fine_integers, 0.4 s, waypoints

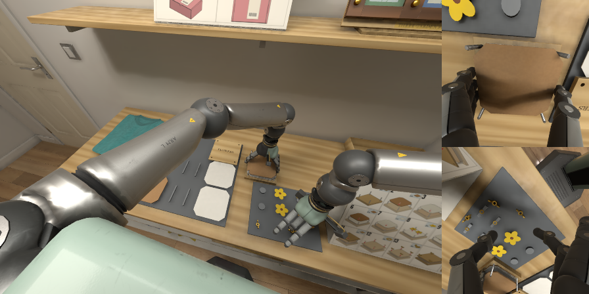R 388 -179 101, 1 -1 -100, -82 57 -1, 62, tips 0 -41 145, 23 102 130, 0 39 146, -23 103 129. L 622 -21 48, 0 0 -100, -9 100 0, 126, tips 0 77 144, 23 -72 147, 0 -72 147, -23 -72 146. Base. Head 19 49. Camera 130 23 690, 62 21 -75, 32 -95 0
38844,-17890,10102,-14506,27787,-167,6233,0,-4092,14482,2303,10203,12963,0,3911,14643,-2303,10279,12891,62239,-2087,4798,1452,-31341,-1,12610,0,7737,14408,2303,-7222,14668,0,-7220,14651,-2303,-7197,14646,0,0,0,3286,8496

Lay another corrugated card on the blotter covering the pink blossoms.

38839,-17834,10137,-14505,27793,-191,6222,0,-4134,14484,2303,10208,12986,0,3947,14646,-2303,10286,12883,62304,-2276,3598,1439,-31357,10,11760,0,7208,14626,2303,-6951,14769,0,-6914,14759,-2303,-6853,14756,6,-8,-3,3281,8496
